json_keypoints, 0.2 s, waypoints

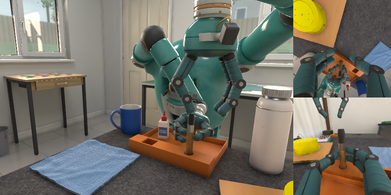R 510 183 78, 97 24 -5, 24 -97 1, 16, tips 0 -16 146, 12 17 146, -12 17 147. L 620 243 190, 0 1 -100, 52 -86 -1, 37, tips 0 28 145, 12 -27 146, -12 -27 146. Base. Camera 966 331 273, -83 -51 -20, -53 85 1
{"right": {"points": [393.1, 154.8, 83.8, 505.3, 200.5, 77.6, 513.8, 165.9, 77.9], "thumb": [0.0, -15.9, 145.7], "index": [11.5, 16.7, 145.9], "middle": [-11.5, 16.8, 146.7]}, "left": {"points": [619.5, 242.0, 309.5, 634.5, 218.5, 189.3, 604.8, 267.6, 189.7], "thumb": [0.0, 27.6, 145.4], "index": [11.5, -26.9, 146.5], "middle": [-11.5, -26.9, 146.5]}, "base": [0.0, 0.0, 0.000]}

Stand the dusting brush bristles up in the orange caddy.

{"right": {"points": [367.2, 154.4, 106.6, 478.8, 207.9, 94.6, 490.1, 143.8, 91.3], "thumb": [0.0, -34.7, 145.6], "index": [11.5, 34.9, 146.9], "middle": [-11.5, 33.8, 146.6]}, "left": {"points": [618.7, 242.1, 310.0, 633.8, 218.4, 189.8, 603.9, 267.9, 190.2], "thumb": [0.0, 27.9, 145.4], "index": [11.5, -27.2, 146.5], "middle": [-11.5, -27.2, 146.5]}, "base": [-0.7, 0.2, 0.000]}
